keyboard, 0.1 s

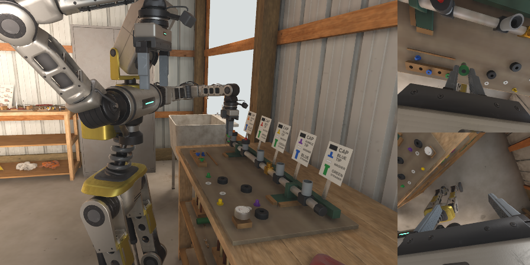R -101 31 619, 0 100 0, -20 0 -98, 110. L 157 300 1263, -1 100 0, 23 0 -97, 24. Base. Camera 499, 1 23 97, 100 -2 0

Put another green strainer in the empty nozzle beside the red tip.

L> d20 r3 s10 x4
